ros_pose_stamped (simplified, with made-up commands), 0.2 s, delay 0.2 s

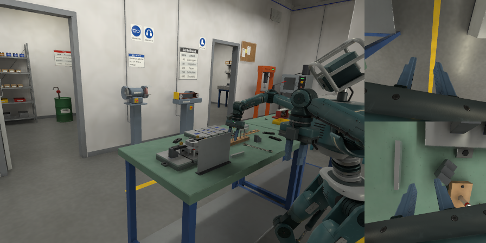R 486 -253 97, 13 13 -98, 91 -40 6, 33. L 322 358 225, 0 1 -100, -64 77 0, 33. Base. Camera 587 1086 502, 16 -96 -23, -98 -18 3
right_pose: {position: {x: 0.4863, y: -0.2533, z: 0.0967}, orientation: {x: -0.833, y: -0.546, z: -0.090, w: 0.021}}
right_gripper: {position: 0.0330}
left_pose: {position: {x: 0.3215, y: 0.3583, z: 0.2252}, orientation: {x: -0.342, y: 0.940, z: 0.002, w: 0.003}}
left_gripper: {position: 0.0329}
base: {forward: 0.0000, left: 0.0000, turn_left: 0.000}

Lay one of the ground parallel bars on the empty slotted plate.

right_pose: {position: {x: 0.4575, y: -0.1903, z: 0.0602}, orientation: {x: -0.911, y: -0.392, z: -0.115, w: 0.054}}
left_pose: {position: {x: 0.3217, y: 0.3583, z: 0.2254}, orientation: {x: -0.342, y: 0.940, z: 0.002, w: 0.003}}
